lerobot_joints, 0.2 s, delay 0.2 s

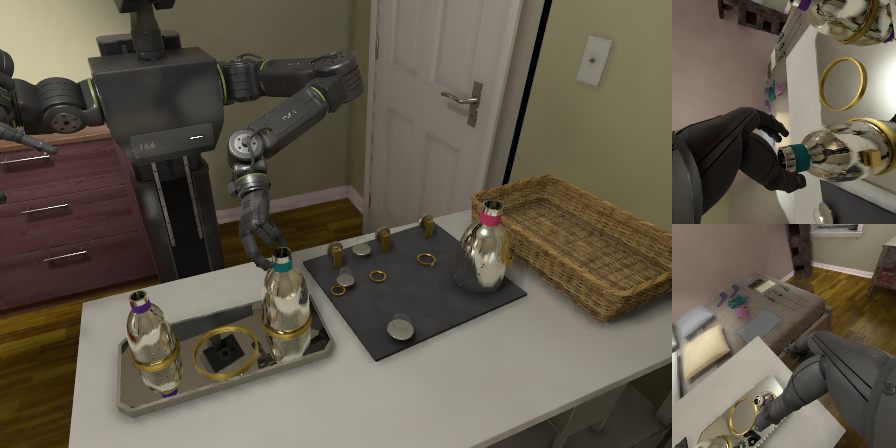R joints 152 80 -120 136 -99 80 -38, 443 -268 376, 55 57 -61, 44 -82 -37, 81, tips 13 -10 103, 18 89 104, 3 90 105, -11 90 102, -24 88 86. L joints 103 30 -112 109 42 -61 38, 578 70 183, 45 40 -80, -66 75 0, 54, tips 12 -6 105, 20 -73 106, 5 -73 106, -8 -33 50, -18 -33 45. Torso joints 703. Base. Camera 1203 -150 673, -73 41 -55, 49 87 0
{"right_j1.pos": 151.8, "right_j2.pos": 80.4, "right_j3.pos": -119.9, "right_j4.pos": 136.3, "right_j5.pos": -99.2, "right_j6.pos": 80.4, "right_j7.pos": -37.7, "right_grip.pos": 100, "right_thumb_x.pos": 12.6, "right_thumb_y.pos": -10.4, "right_thumb_z.pos": 103.3, "right_index_x.pos": 17.7, "right_index_y.pos": 89.0, "right_index_z.pos": 104.3, "right_middle_x.pos": 3.3, "right_middle_y.pos": 89.6, "right_middle_z.pos": 105.3, "right_ring_x.pos": -10.5, "right_ring_y.pos": 89.9, "right_ring_z.pos": 102.2, "right_little_x.pos": -23.6, "right_little_y.pos": 87.9, "right_little_z.pos": 85.8, "left_j1.pos": 103.4, "left_j2.pos": 30.5, "left_j3.pos": -111.6, "left_j4.pos": 109.4, "left_j5.pos": 42.4, "left_j6.pos": -60.6, "left_j7.pos": 37.5, "left_grip.pos": 67, "left_thumb_x.pos": 12.1, "left_thumb_y.pos": -6.0, "left_thumb_z.pos": 104.6, "left_index_x.pos": 19.5, "left_index_y.pos": -72.6, "left_index_z.pos": 105.7, "left_middle_x.pos": 4.9, "left_middle_y.pos": -73.0, "left_middle_z.pos": 105.7, "left_ring_x.pos": -7.8, "left_ring_y.pos": -33.4, "left_ring_z.pos": 49.7, "left_little_x.pos": -17.9, "left_little_y.pos": -33.2, "left_little_z.pos": 45.0, "t1.pos": 703.3, "forward.pos": 0.0, "left.pos": 0.0, "turn_left.pos": 0.0}

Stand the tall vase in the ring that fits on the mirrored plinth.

{"right_j1.pos": 151.8, "right_j2.pos": 80.4, "right_j3.pos": -119.9, "right_j4.pos": 136.3, "right_j5.pos": -99.2, "right_j6.pos": 80.3, "right_j7.pos": -37.6, "right_grip.pos": 100, "right_thumb_x.pos": 12.5, "right_thumb_y.pos": -10.3, "right_thumb_z.pos": 103.3, "right_index_x.pos": 17.8, "right_index_y.pos": 89.0, "right_index_z.pos": 104.3, "right_middle_x.pos": 3.3, "right_middle_y.pos": 89.6, "right_middle_z.pos": 105.3, "right_ring_x.pos": -10.6, "right_ring_y.pos": 89.9, "right_ring_z.pos": 102.2, "right_little_x.pos": -23.6, "right_little_y.pos": 87.8, "right_little_z.pos": 85.8, "left_j1.pos": 110.5, "left_j2.pos": 31.9, "left_j3.pos": -109.4, "left_j4.pos": 109.1, "left_j5.pos": 51.8, "left_j6.pos": -66.0, "left_j7.pos": 35.8, "left_grip.pos": 97, "left_thumb_x.pos": 12.8, "left_thumb_y.pos": 6.4, "left_thumb_z.pos": 104.5, "left_index_x.pos": 19.5, "left_index_y.pos": -84.6, "left_index_z.pos": 105.6, "left_middle_x.pos": 4.9, "left_middle_y.pos": -85.0, "left_middle_z.pos": 105.5, "left_ring_x.pos": -8.8, "left_ring_y.pos": -34.4, "left_ring_z.pos": 54.2, "left_little_x.pos": -18.2, "left_little_y.pos": -33.7, "left_little_z.pos": 47.0, "t1.pos": 703.7, "forward.pos": 0.1, "left.pos": 0.0, "turn_left.pos": 0.0}
